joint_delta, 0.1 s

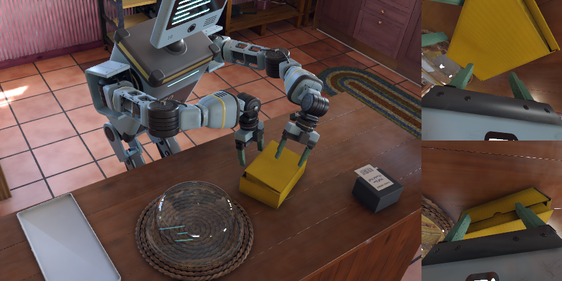R joints 131 15 -101 93 92 -78 77, 529 -13 85, 20 3 -98, -3 100 2, 100. L joints 126 11 -99 48 125 -74 -15, 659 30 119, -1 -48 -88, 74 59 -32, 79. Torso joints 395. Base. Camera 1181 -1027 1104, -50 60 -63, 74 67 5

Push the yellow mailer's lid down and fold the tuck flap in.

R500500500500500500502500 L509529507536481483429496 B500500500
